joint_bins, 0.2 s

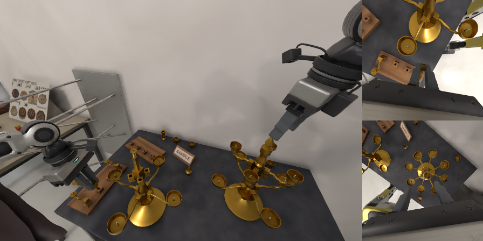R joints 135 78 -103 126 110 -99 29, 333 -298 369, 19 7 -98, 34 -94 0, 59. L joints 78 54 -87 98 96 -77 -64, 441 211 148, -7 -27 -96, -96 27 -1, 13. Torso joints 464. Base. Head -11 33. Camera 127 -17 558, 82 -16 -54, -19 -98 0

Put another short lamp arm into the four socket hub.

128 128 128 128 128 128 128 136 138 130 133 162 121 127 198 0 128 128 128 128 128 128
